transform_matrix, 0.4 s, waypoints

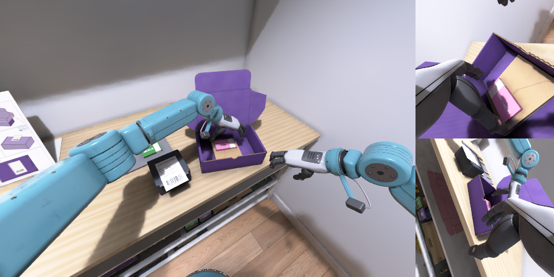R 431 -246 903, 27 0 -96, 52 84 14, 60, tips 15 9 125, 21 84 126, 4 84 126. L 609 -79 874, 21 2 -98, -18 98 -1, 96, tips 15 17 121, 21 -111 122, 4 -111 123. Base. Head 0 46. Camera 163 0 1326, 70 0 -72, 0 -100 0
right matrix: -0.811 0.516 0.275 0.431 0.536 0.844 -0.005 -0.246 -0.234 0.143 -0.962 0.903; gripper: 0.060; thumb: 0.015 0.009 0.125; index: 0.021 0.084 0.126; middle: 0.004 0.084 0.126
left matrix: -0.960 -0.182 0.211 0.609 -0.181 0.983 0.025 -0.079 -0.212 -0.014 -0.977 0.874; gripper: 0.096; thumb: 0.015 0.017 0.121; index: 0.021 -0.111 0.122; middle: 0.004 -0.111 0.123
base: 0.000 0.000 0.000
head: 0.000 0.802

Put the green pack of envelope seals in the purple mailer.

right matrix: -0.811 0.516 0.274 0.431 0.536 0.844 -0.005 -0.245 -0.234 0.143 -0.962 0.903; thumb: 0.015 0.009 0.124
left matrix: -0.954 -0.248 0.165 0.586 -0.248 0.968 0.023 -0.020 -0.166 -0.019 -0.986 0.923; gripper: 0.095; thumb: 0.015 0.009 0.124; index: 0.021 -0.102 0.125; middle: 0.004 -0.101 0.125
